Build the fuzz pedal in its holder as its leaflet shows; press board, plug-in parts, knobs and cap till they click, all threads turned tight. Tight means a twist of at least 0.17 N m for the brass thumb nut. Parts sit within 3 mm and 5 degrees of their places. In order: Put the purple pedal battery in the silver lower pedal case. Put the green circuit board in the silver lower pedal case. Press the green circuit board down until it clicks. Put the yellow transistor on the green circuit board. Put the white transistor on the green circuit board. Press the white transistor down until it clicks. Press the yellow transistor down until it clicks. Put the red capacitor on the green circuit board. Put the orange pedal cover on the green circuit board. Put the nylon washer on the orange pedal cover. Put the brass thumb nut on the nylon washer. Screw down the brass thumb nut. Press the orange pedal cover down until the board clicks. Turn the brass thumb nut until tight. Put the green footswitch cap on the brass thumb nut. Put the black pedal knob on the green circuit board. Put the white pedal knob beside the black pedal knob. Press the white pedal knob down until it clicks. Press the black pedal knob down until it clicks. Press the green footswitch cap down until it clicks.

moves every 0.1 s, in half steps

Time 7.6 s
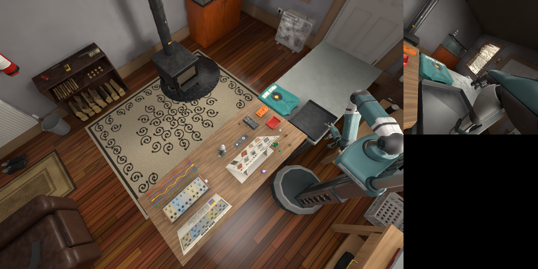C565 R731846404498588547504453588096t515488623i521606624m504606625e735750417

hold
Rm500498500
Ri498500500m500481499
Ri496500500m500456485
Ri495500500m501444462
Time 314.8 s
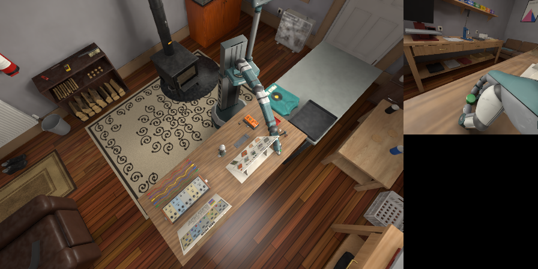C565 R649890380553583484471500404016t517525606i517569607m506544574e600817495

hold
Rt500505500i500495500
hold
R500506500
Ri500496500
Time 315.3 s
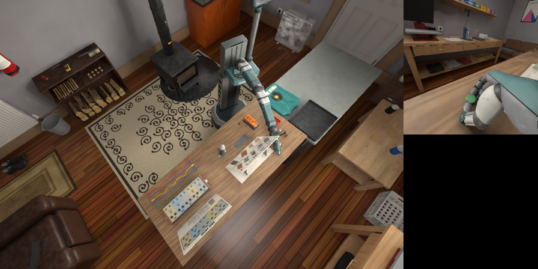C565 R649890380553583484471500404010t518529606i518565607m506543574e600817495

Ri501496500
Rt500497500i500500501
Rt500499499i500499499m500500499
Rt500502499i500498498m500500497
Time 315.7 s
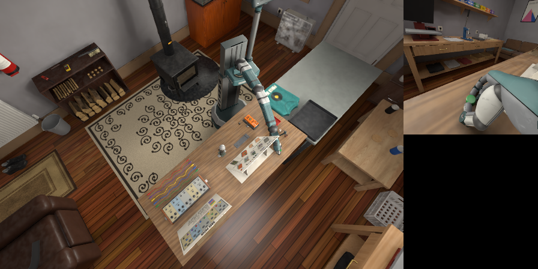C565 R649890380553583484471500404011t518528606i518563608m506543574e600817495

hold
Ri501497499m500500497
Rt500502500i501496500m500500497
Rm500500497
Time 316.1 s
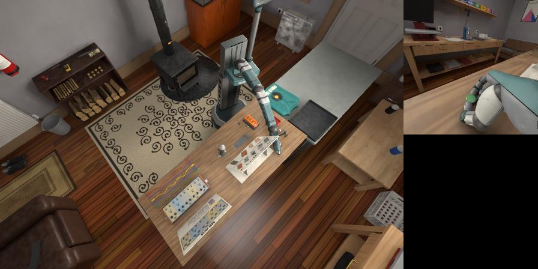C565 R649890381553583484471500404008t518530605i518563607m506544570e600817495

Rt499503499m500500497
R500500498i500496499m500500497
R500492498
R493486515t500502499m500500497
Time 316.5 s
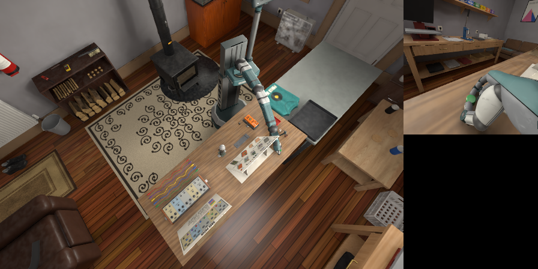C565 R649889380553584484471500404007t517531606i518563608m506544567e600817495

R482484544t500500499i500497499m500501498
R468482571m500501500
R461482586500502500500
R460480592t500501500i501496498
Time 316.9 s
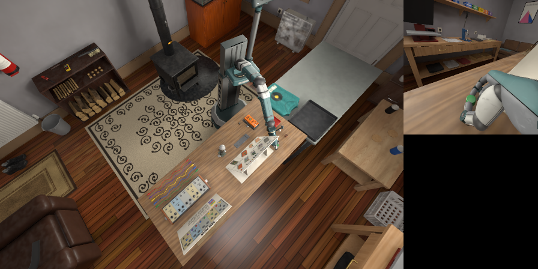C565 R643885394553583483470499405009t518530605i518563608m506545566e598794499

R460480594
R458482594t500502500m500500499
R458482592502502500500t500503499i501495498
R460482592m500500498
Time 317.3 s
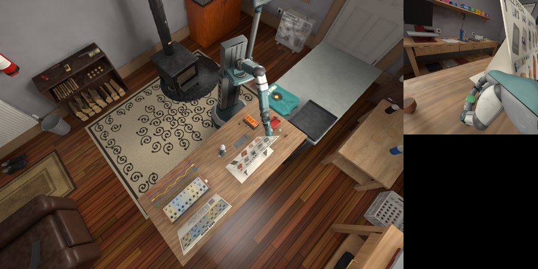C565 R633881414552583482469499405008t518530606i518562608m506545565e594775507

R460482594500502500500m500500498
R460482592500502500500
R462482592
R462482592502502500500
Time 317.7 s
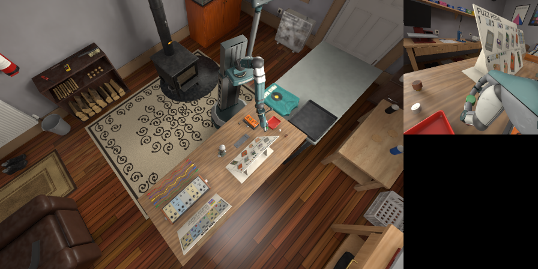C565 R624876434552583480467498406008t518530606i518562608m506545564e590762517

R457480590502504500500
R453478588502504500500
R449476585502506500500
R442472573502508500500
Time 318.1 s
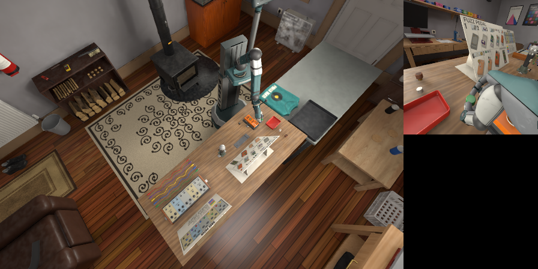C565 R613871453552583478463499407008t518530606i518562608m506545564e584751529

R433470558502512502500
R426482530502516500500
R426504498500518500500
R434522478500516500500
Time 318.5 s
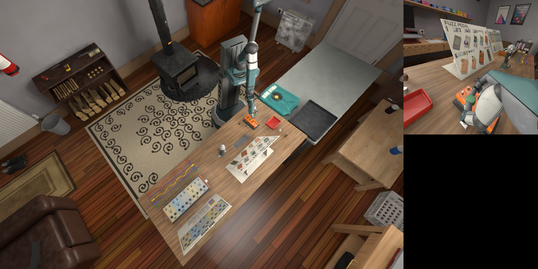C565 R598867460549583473453499412008t518530606i518562608m506545563e578746536

R446530477500512502500
R463524485500508502500i500496498
R482512496500504500500t500501499i500498499m500500501
Rm500500502
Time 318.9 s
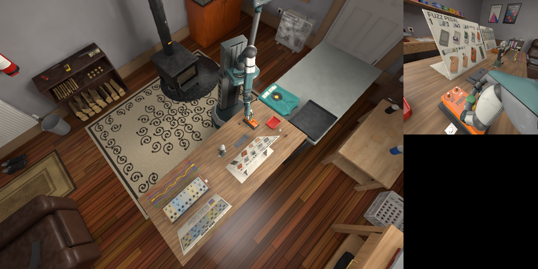C565 R591871456547583470448499415008t518530606i518563608m506545564e576749531

Rm500499503
Rm500499503
R498506500
R498510500
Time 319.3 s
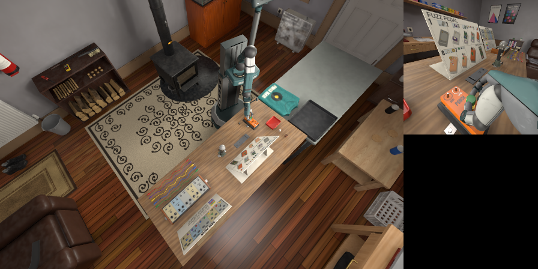C565 R590871456547583470448499415008t518530606i518563608m506544567e576749530

R500512500
R500514500
R500512500
hold
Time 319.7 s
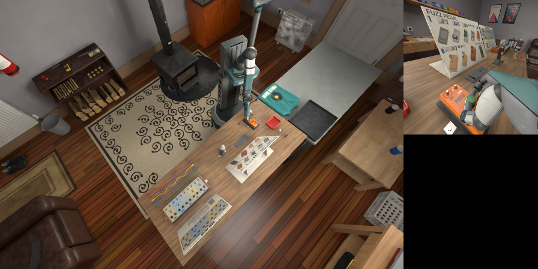C565 R590873456547583470448499415008t518530606i518563608m506544567e576750528

hold
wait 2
Rm500500501
Rt500500499i500499500m500500501
Rt500499500i500501500m500500499
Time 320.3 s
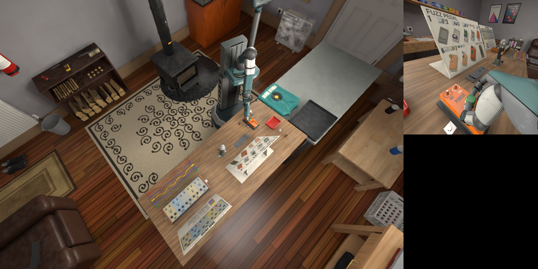C565 R590873456547583470448499415008t518530606i518563608m506544568e576750528

Rt500497500i500503500m500500499
Rt500496500i500504499
hold
Rm500500503
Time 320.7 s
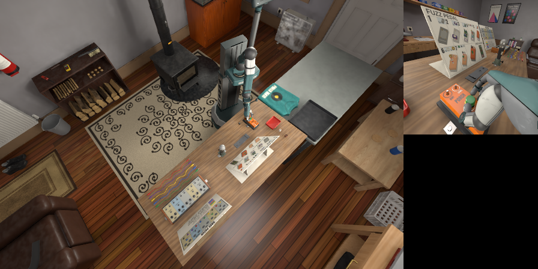C565 R590873456547583470448499415014t518526606i518567607m506544567e576750528

Rt499500500m500500505
Rm500500506
hold
hold
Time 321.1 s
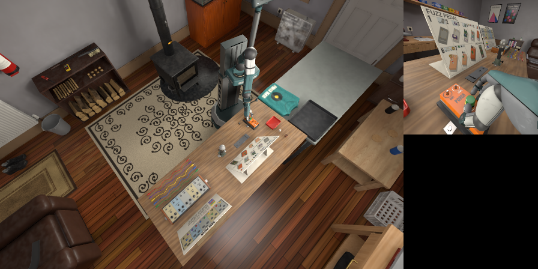C565 R590873456547583470448499415014t517526606i518567607m506543573e576750528

R500486500m500500501
R500474500m500500501
R498480502
hold
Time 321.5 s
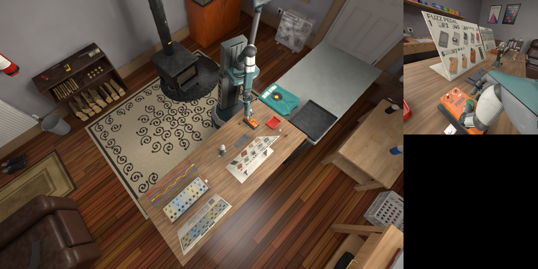C565 R590869457547583470448499415014t517526606i518567607m506543574e576748532

hold
hold
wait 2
Rt500499502i499501503
Rt501494509i498509511
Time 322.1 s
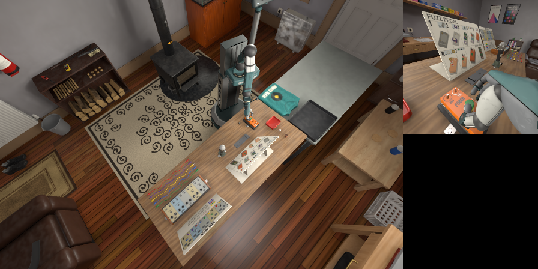C565 R590869457547583470448499415015t517526607i517568609m506543574e576748532

Rt500481517i497523517
Rt500470516i499531514
Rt498469508i500525506
Rt499479501
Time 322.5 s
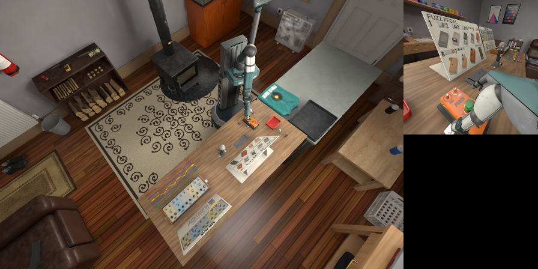C565 R590869457547583470448499415063t517495624i515601625m506543574e576748532

Rt498490498i500506498
Rt499496499
Ri500503499
hold
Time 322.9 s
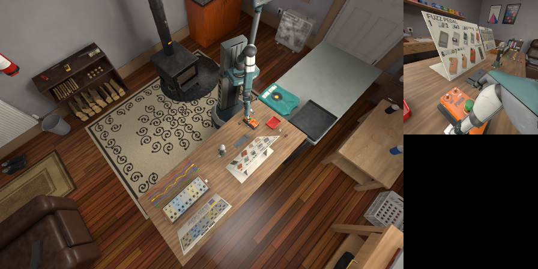C565 R590869457547583470448499415071t515488623i515603624m506543574e576748532

hold
hold
hold
R500466500t500517502i500489502
R500430500
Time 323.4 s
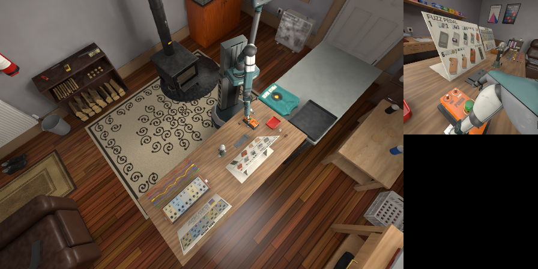C565 R590867456547583470448499415068t515491624i515603624m506543574e575746535

R500406502502500500500t500515501i500488501
R500396500502500502500t500509500i500489500
R498392498t500510500i500489500
R498392500t500513500i500489500
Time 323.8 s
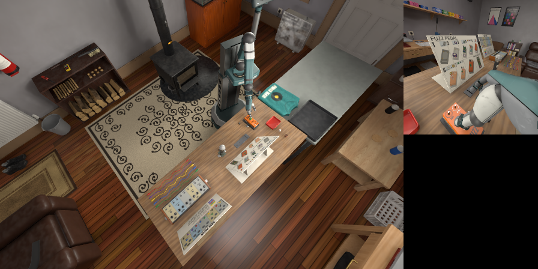C565 R590844457546584471448499415042t515508625i515587626m506543574e574738557

R500392500i500489500
R498394498502498504500t500509500i500489500
R486398495505492514500t500508500i500488500
R469406493508484523500t500499499i500498499
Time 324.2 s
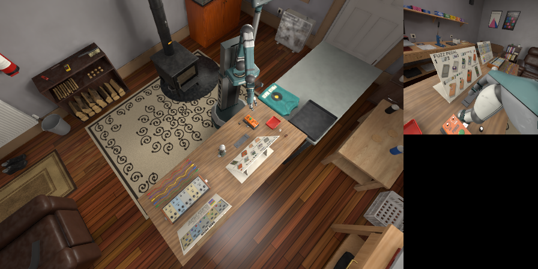C565 R588821456543586473450498413023t515520625i515574626m506543574e572736574

R449434490509478535500t500505499i500493499m500500499
R435462487510472543500t500500499i500498500m499500500
R425492488508468545500t500506499i500493499m500500499
R425518488506468546500t500507499i501492499m500500497
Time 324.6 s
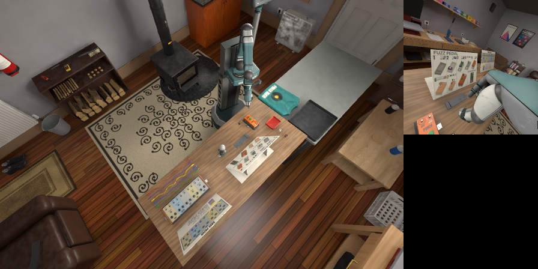C565 R575811455520597485470492405018t515523624i515569625m506543573e572736574

R433552492505472538500t500499500i500499500m500500501
R447582494505478530500t500502500i500498500m500500501
R468602497504488518500t500499501i499503501m500500503
R486610497504496506500t500502500i500498500m500501500
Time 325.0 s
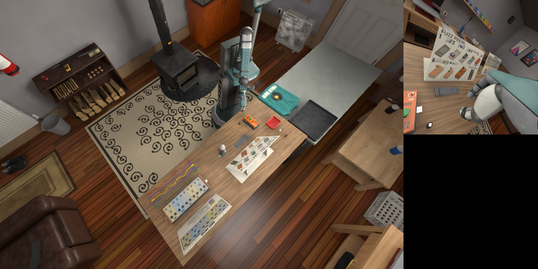C565 R563827453500600491488491401014t515526624i515566625m506543574e571737564

R496612498506500501500t501506499i501494499m500500497
R498612500506500499500t500500501i500501500m500500501
R498612500506500499500t500499501m500500501
R498612500506500499500
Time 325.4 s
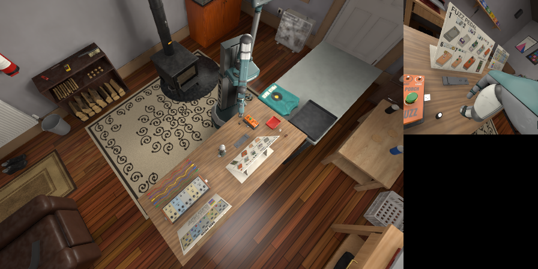C565 R562851453500600496488496401012t515527624i516566625m506543574e569740548

R498608498504500500500
R498600498504500500500
R500586500504500500500
R500566500
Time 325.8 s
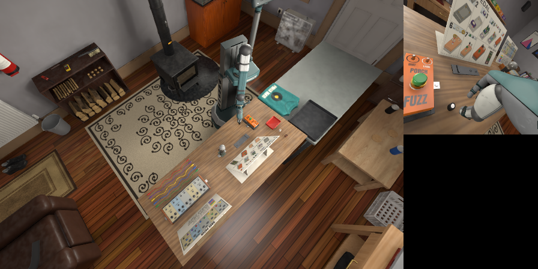C565 R562872453500600500488500401014t515526625i515567625m506544574e567748532

R500538500502500500500
hold
hold
hold
hold
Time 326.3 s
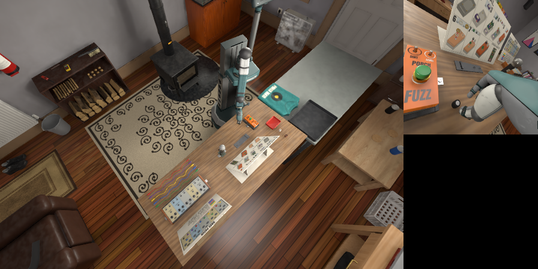C565 R562877453500600500488500401014t515526625i515567625m506544574e567750528

hold
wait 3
R506510501500498500500
R510518501498496500500
R512520501498496500500
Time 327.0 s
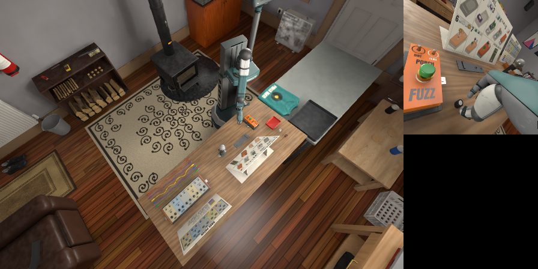C565 R564879453500600500490500401014t515526625i515567625m506544574e567751527

R512520501500496500500
R508520501
R504520500
R500520500
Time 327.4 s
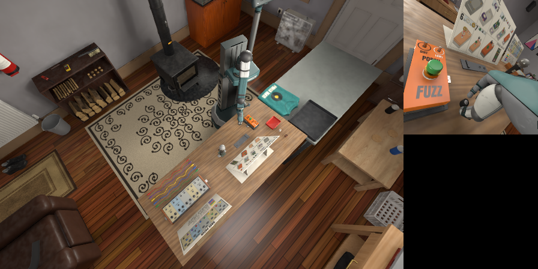C565 R565883453500600500491500400014t515526625i515567625m506544574e568753524

R500518500
R500512500
R500506500
hold
hold
